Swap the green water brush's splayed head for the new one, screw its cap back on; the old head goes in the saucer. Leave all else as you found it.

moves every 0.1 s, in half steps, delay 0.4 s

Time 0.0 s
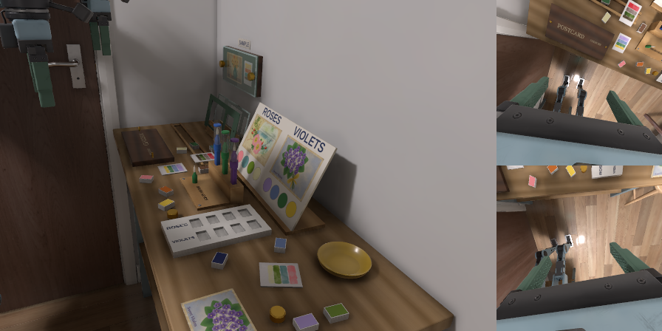C524 R410543408500600500553500415110e391472335 L400535508500600500554500416110e337497549

hold
B501499502
B504495506
B509489511
B513484517
B517480522
B520476527
B523472531
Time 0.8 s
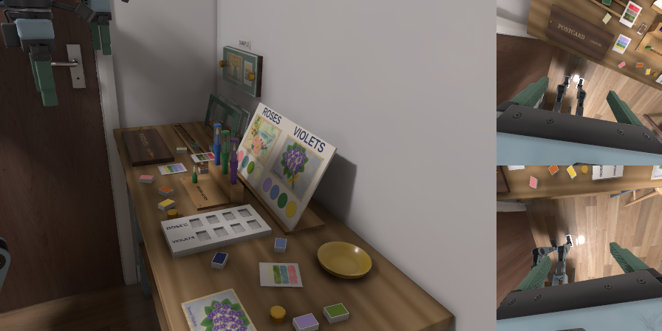C524 R412543409500600500554500416110e393472336 L400535509500600500555500417110e337497549

B525469534
B527468536
B529467537
B530466538
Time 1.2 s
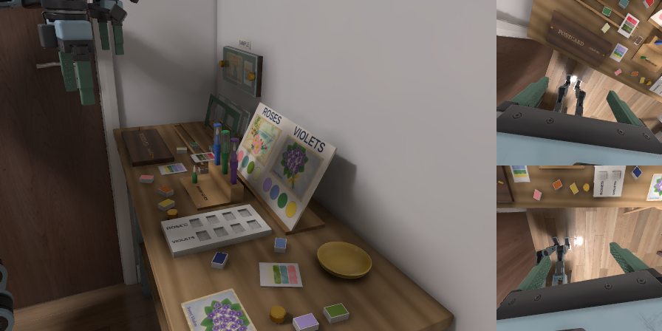C524 R426543414500600500560500420110e410472339 L407535513500600500561500421110e340497548

B529466539
B528466538
B527468536
B525470533
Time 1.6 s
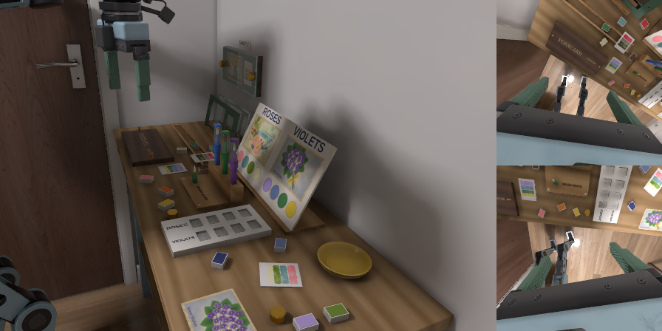C524 R446543423500600500569500427110e438472347 L416535519500600500570500428110e346497547

B522474529
B519477525
B516481521
B512486516
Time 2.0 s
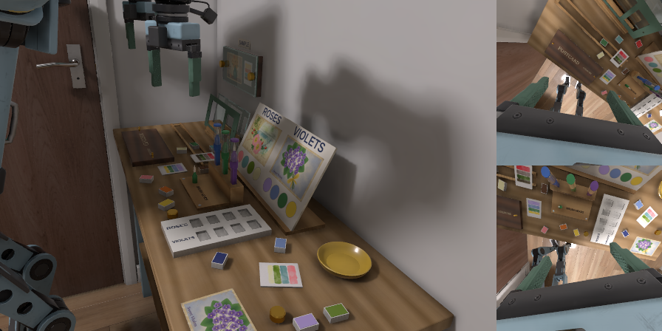C524 R464543434500600500576500435110e467472359 L424535526500600500577500436110e351497547

B507491510
B503496505
hold
hold
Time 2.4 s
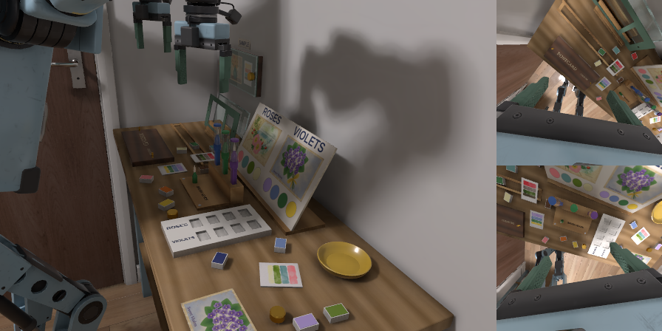C524 R477544444500600500581500441110e486472369 L430536532500600500582500442110e356497547

hold
hold
R508510510500526500460
R515520520500550500460
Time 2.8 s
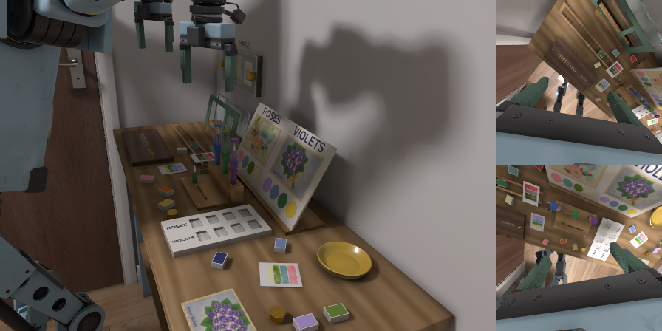C524 R479543446500600500582500443110e490472371 L430535534500600500583500444110e356497547

R523538534500558500460
R530552546500558500460
R532560545500546500469
R527562539502530499500
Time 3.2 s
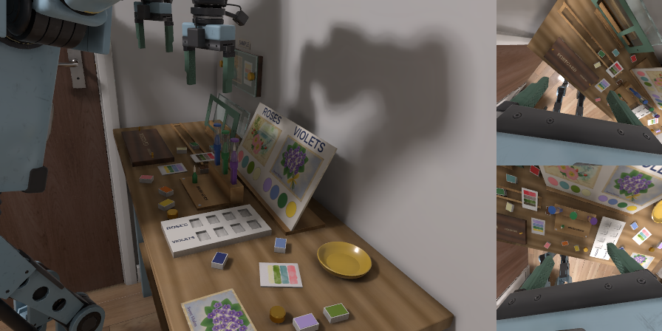C524 R480545447500600500574500432093e490471373 L430535534500600500583500444110e356497547

R519554525502514499500
R511544515
R506530510
R504520505
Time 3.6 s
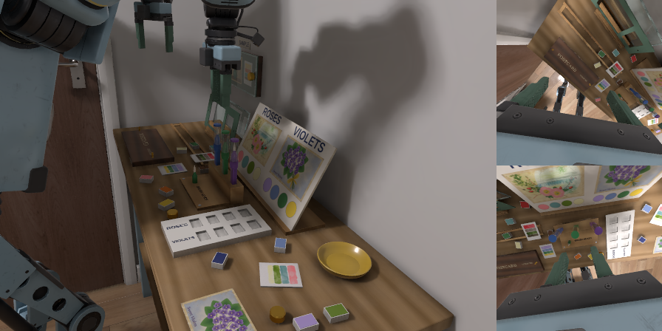C524 R487557457500600499543499410040e492467386 L430536534500600500583500444110e356497547

R503510501
hold
hold
hold
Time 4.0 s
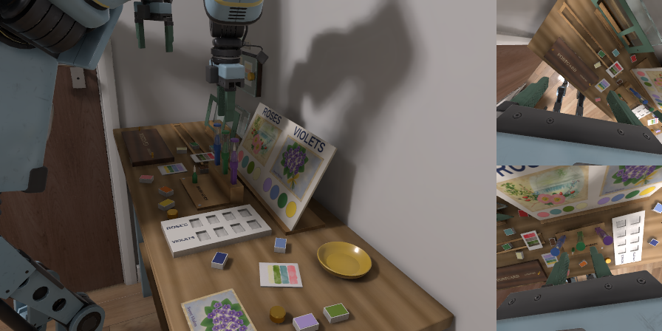C524 R489565460500600500540500408040e495469395 L430535534500600500583500444110e356497547

hold
R499512498500536500496
R500528496501574502500
R500548496501586502500
R501562497500586500500
R501560497500586500500
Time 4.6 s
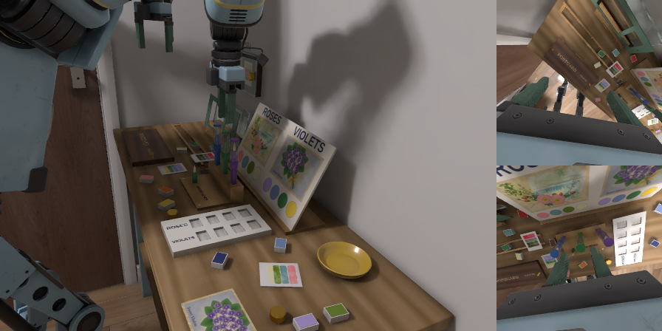C524 R489566460500600500540500408040e495469395 L430535534500600500583500444110e356497547

R500548500500584500500
R500532500500584500500
R500520500500580500476
R500508500500550500500
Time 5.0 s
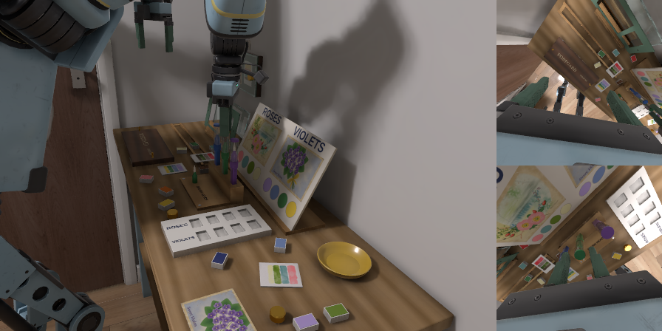C524 R489576459500600500481500402036e496470401 L430535534500600500583500444110e356497547

R500502500500516500500
hold
hold
hold
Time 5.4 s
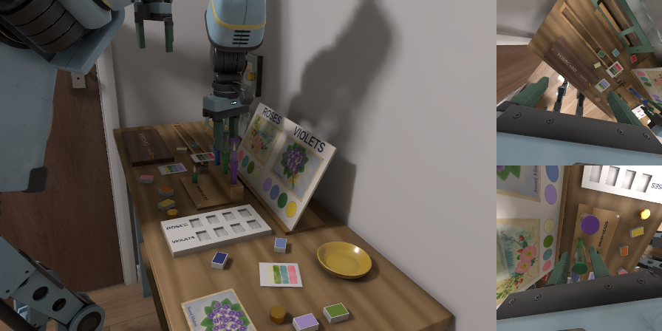C524 R489584459500600500427500432032e496471408 L430535534500600500583500444110e356497547

R500500500500456500490
R500500500502410499500
R500500500502396499500
R503498501500394500500
R503498501500394500500
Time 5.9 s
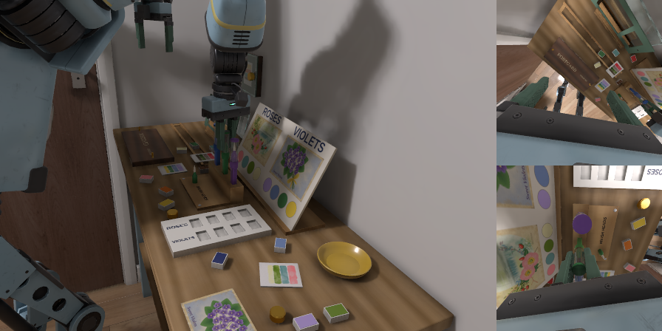C524 R489584459500600500422500437020e496471408 L430535534500600500583500444110e356497547

R501500502500392500500
R500500500501394497500
R500500500502394499500
R503500501502394499500
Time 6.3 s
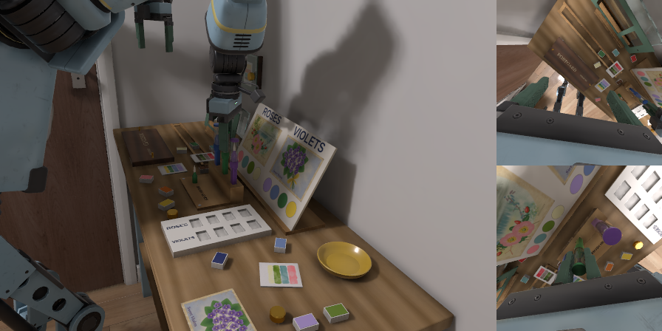C524 R489584459500600500484500401019e497474405 L430535534500600500583500444110e356497547

R503500501499396498500
R503500501499394498500
R503500501502394499500
R502500499502396499500
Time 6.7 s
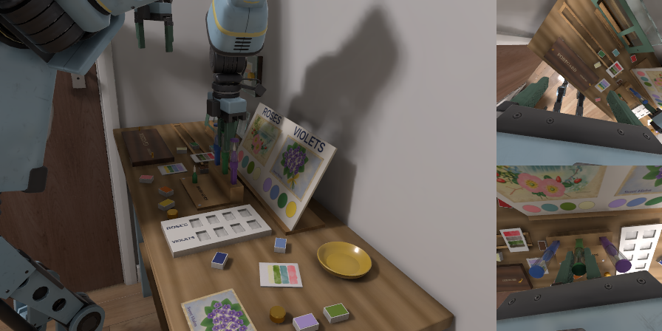C524 R489584459499600500561500421019e498476403 L430535534500600500583500444110e356497547

R500500500501394497500
R501500502501392497500
R503498501501392497500
R503498501502394499500
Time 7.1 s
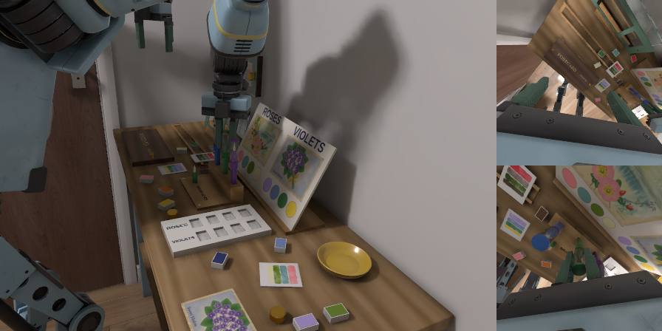C524 R489584459499600500599501489019e499478402 L430535534500600500583500444110e356497547

R503500501502394499500
R503500501501392497500
R500500500501394497500
R501500502501396497500
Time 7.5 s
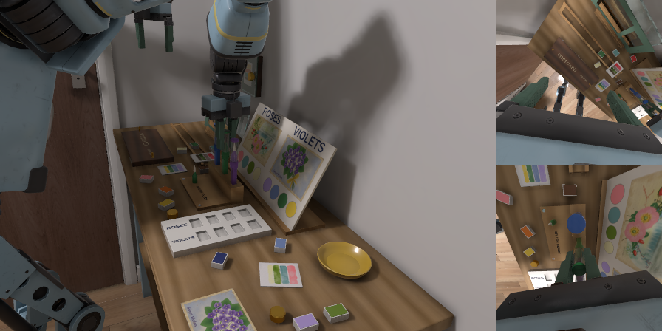C524 R489584459500600500582501557019e499479401 L430535534500600500583500444110e356497547

R503500501501394497500
R503498501500394500500
R503498501500394500500
R503500501501394497500
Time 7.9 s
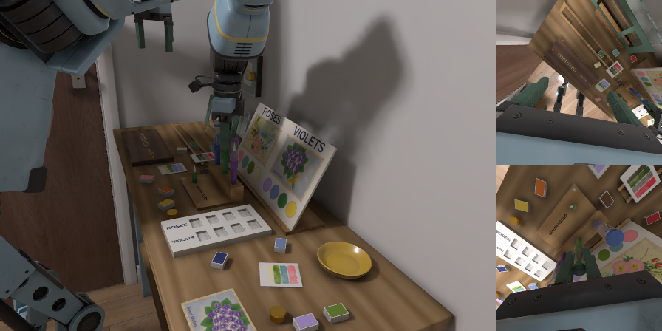C524 R489584459500600500505500600019e500480400 L430535534500600500583500444110e356497547

R500500500501392497500
R502500499502392499500
R502500499502402499510
R503500501502440499500
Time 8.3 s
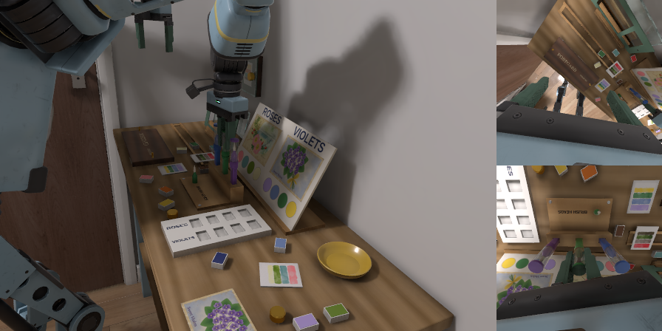C524 R489584459499600499432500573019e500481399 L430535534500600500583500444110e356497547

R501500502499478498500
hold
hold
hold
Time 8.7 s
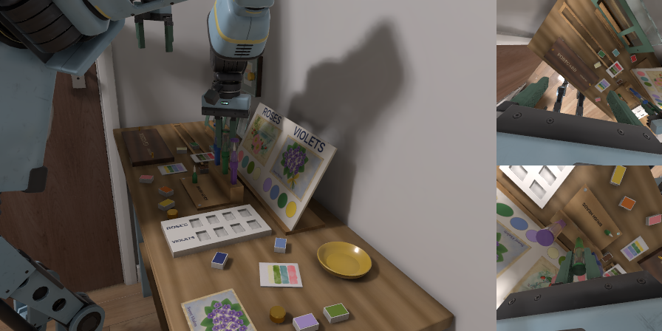C524 R489583459500600500400500503020e500481398 L430535534500600500583500444110e356497547

hold
hold
R500500500501544502500
R500500500501588502500
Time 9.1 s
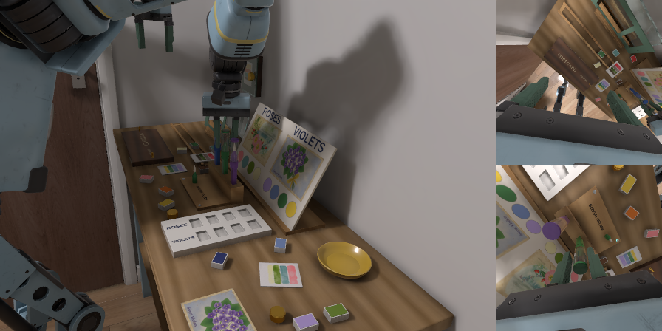C524 R489583459500600500400500493029e500481399 L430535534500600500583500444110e356497547

R502500499500600500500
R500500500499602498500
R500500500500602500500
R500500500500602500500
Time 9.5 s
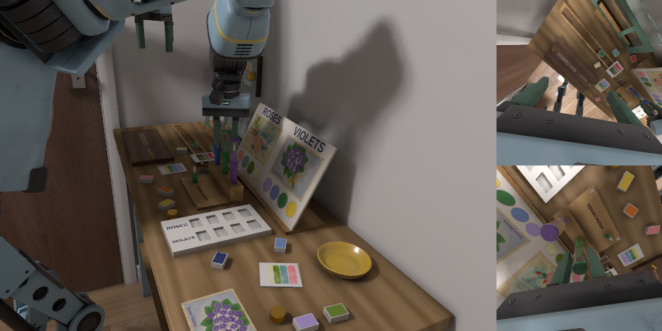C524 R489583459500600500400500507029e500481399 L430535534500600500583500444110e356497547

R500500500500602500500
R500500500500602500500
R500500500500602500500
R500500500500602500500
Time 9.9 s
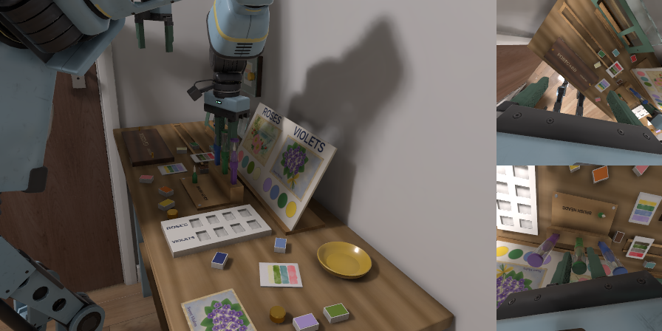C524 R489584459500600500434500575029e500480399 L430535534500600500583500444110e356497547

R500500500500602500500
R500500500500604500500
R500500500500604500500
R500500500501602502500
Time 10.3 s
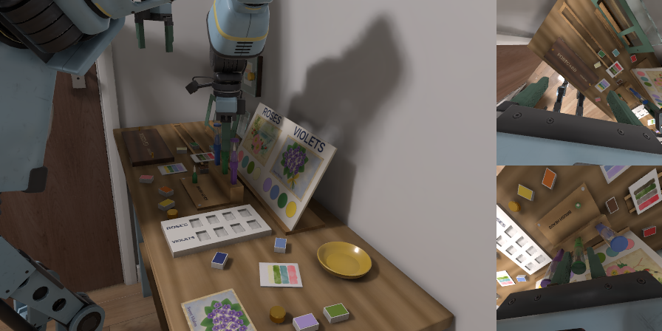C524 R489584459500600500506500600029e499479400 L430535534500600500583500444110e356497547

R500500500501600502500
R500500500500602500500
R500500500498604501500
R500500500498602501500
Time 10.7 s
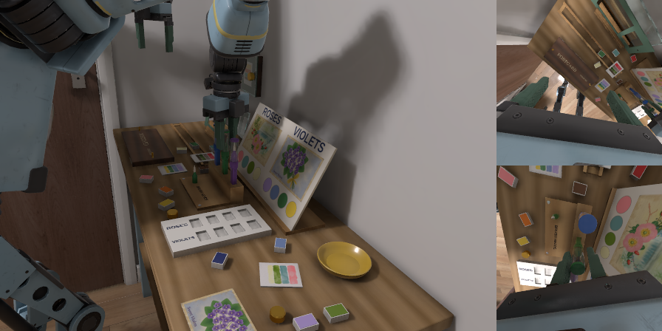C524 R489584459500600500575500566029e499478401 L430535534500600500583500444110e356497547

R500500500500600500500
R498500501500602500500
R498500501500602500500
R500500500500604500500
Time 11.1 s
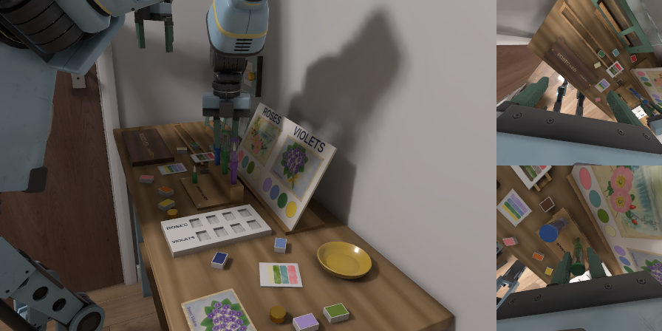C524 R489584459500600500600500494029e499477402 L430535534500600500583500444110e356497547

R499500498500602500500
R500500500500600500500
R500500500500602500500
R500500500500602500500
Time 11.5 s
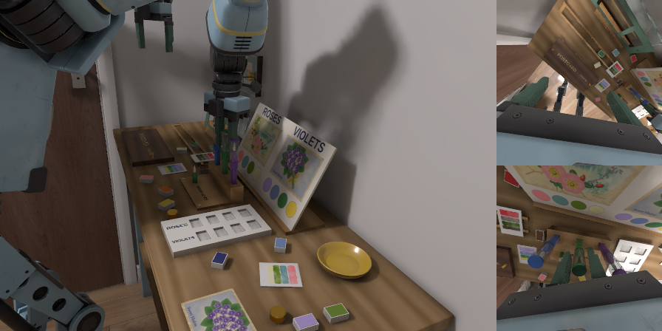C524 R489583459500600500567500426029e498475404 L430535534500600500583500444110e356497547

R500500500500602500500
R500500500500604500500
R500500500500602500500
R500500500500596500500
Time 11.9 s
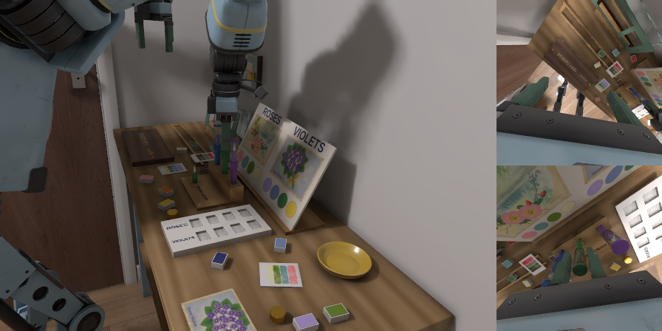C524 R489584459500600500495500400029e497473405 L430535534500600500583500444110e356497547

R500500500500560500500
hold
hold
R500500500500500500483
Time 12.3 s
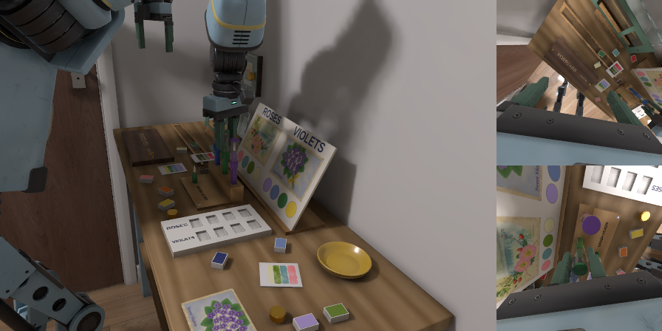C524 R489584459500600500427500432029e496471407 L430535534500600500583500444110e356497547

hold
hold
hold
hold
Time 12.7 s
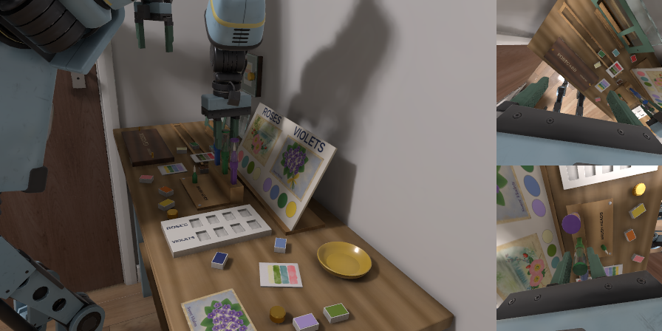C524 R489583459500600500411500454029e496470408 L430535534500600500583500444110e356497547

hold
R500500500500454500490
R500500500500408500500
R500500500502394499500
R500500500502392499500
R501500502500394500500
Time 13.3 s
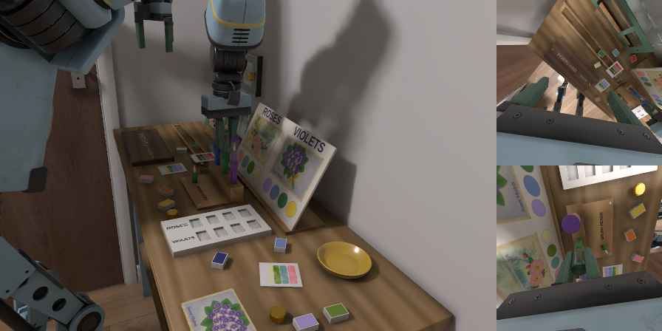C524 R489583459500600500411500454020e496470408 L430535534500600500583500444110e356497547

R503500501500394500500
R502500499500394500500
R500500500500392500500
R500500500499392498500
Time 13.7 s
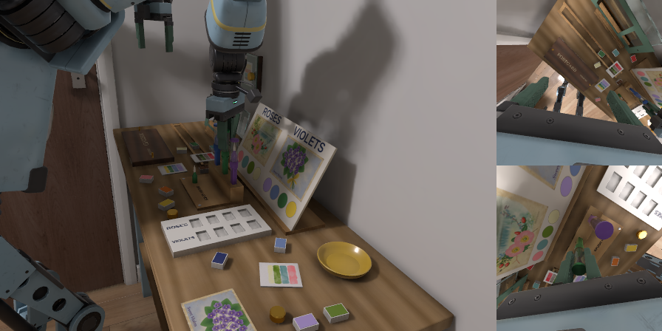C524 R489583459500600500467500406019e497473405 L430535534500600500583500444110e356497547

R502500499502392499500
R502498499500392500500
R503498501499394498500
R501500502499394498500
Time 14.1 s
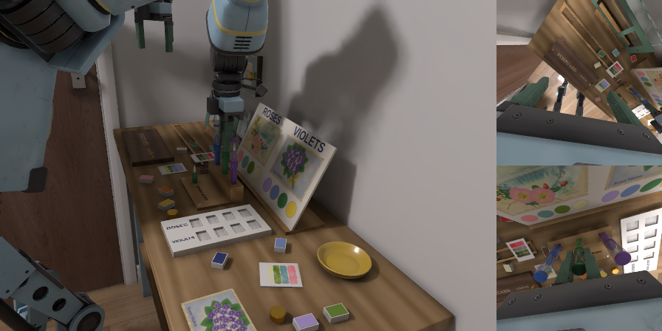C524 R489583459499600500546500411019e498476403 L430535534500600500583500444110e356497547

R503500501501392497500
R502498499502392499500
R502498499502394499500
R503498501501394497500
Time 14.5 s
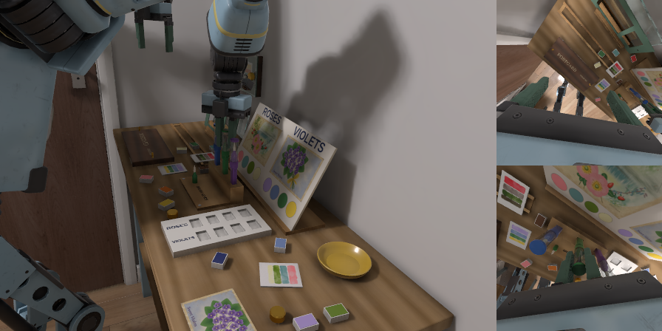C524 R489583459499600500596501473019e499478401 L430535534500600500583500444110e356497547

R501498502501392497500
R501498502501392497500
R503498501501392497500
R503498501501392497500
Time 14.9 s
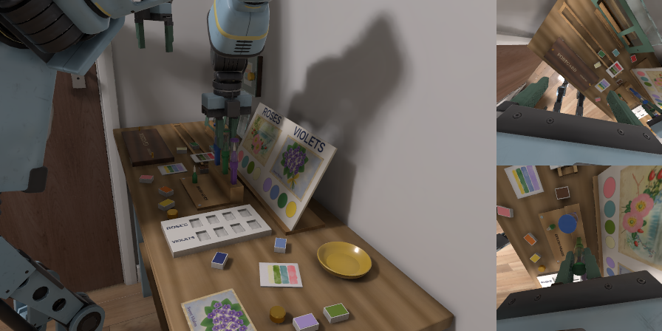C524 R489583459499600500591501542019e499479400 L430535534500600500583500444110e356497547

R500496500500402500500
R499488498500438500500
R499478498500478500500
R500470500
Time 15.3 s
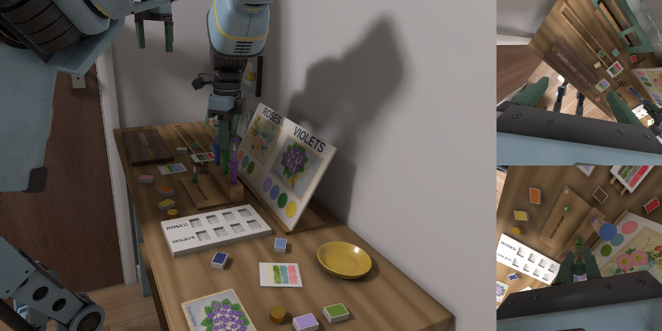C524 R489583459500600500520500598019e500480399 L430535534500600500583500444110e356497547

R500468500
R498482501
hold
R500500500
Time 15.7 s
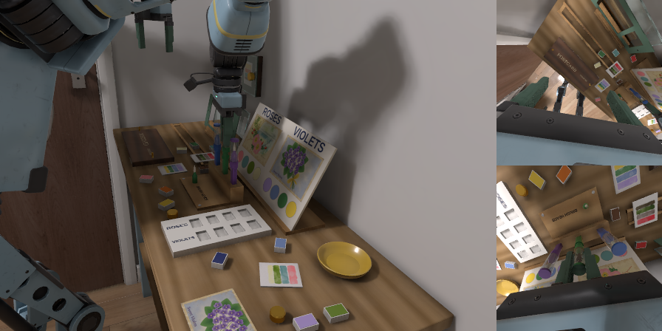C524 R489580459500600500473500596019e499479397 L430535534500600500583500444110e356497547

hold
hold
hold
hold
